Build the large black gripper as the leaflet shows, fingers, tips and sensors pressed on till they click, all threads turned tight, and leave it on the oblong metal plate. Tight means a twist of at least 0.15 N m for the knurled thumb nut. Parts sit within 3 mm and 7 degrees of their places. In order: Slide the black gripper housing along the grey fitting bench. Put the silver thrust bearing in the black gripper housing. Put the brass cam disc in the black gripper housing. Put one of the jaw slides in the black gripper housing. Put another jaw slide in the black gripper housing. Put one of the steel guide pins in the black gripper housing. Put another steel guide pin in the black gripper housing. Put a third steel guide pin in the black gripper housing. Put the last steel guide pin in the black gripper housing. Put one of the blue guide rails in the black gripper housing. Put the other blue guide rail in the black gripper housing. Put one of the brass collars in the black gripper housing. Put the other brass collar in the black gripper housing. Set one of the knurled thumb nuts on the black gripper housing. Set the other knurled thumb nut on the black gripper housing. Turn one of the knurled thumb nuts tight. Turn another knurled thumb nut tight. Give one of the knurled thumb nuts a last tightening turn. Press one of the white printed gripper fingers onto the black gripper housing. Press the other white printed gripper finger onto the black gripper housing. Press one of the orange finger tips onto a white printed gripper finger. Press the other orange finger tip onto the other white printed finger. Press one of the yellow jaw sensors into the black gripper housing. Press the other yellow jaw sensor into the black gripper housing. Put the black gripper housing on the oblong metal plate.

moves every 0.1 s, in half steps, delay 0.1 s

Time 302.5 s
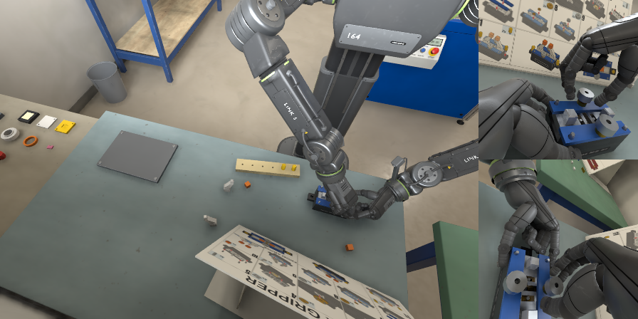C557 R561654315498600500573502431027t513520604i520560606m505560606r492534555l482533550e503572379 L572663319419553526531500595035t513492605i513428605m505463552r492464547l482464543e679610351

R496498504500432498500 Lt501483498i501518498
R496498502500406498500 Lt501484498
R500498504500384498500 Li501517499
R502500504500368496500e597550452
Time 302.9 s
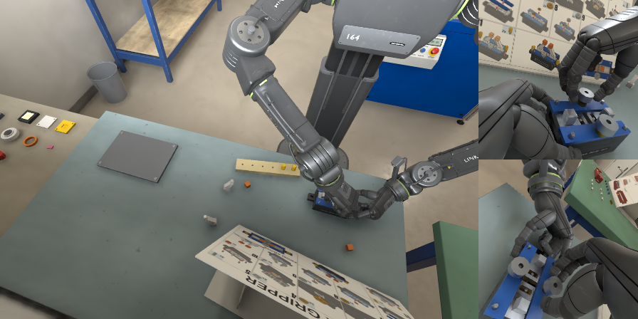C557 R561654315498600500595502469027t513520604i520560606m505560606r492534555l482533550e505587379 L572663319419553526531500595035t513493604i513428605m505463552r492464547l482464543e679610350

R502498506500378496500t500504501i500494500m500494500 Lt501485499i501516499
R504496504500408496500t500504501
R502496504500442498500t500505500i500494500m500494500 Lt501483498i502518498
Rt500505499i500496499m500497499
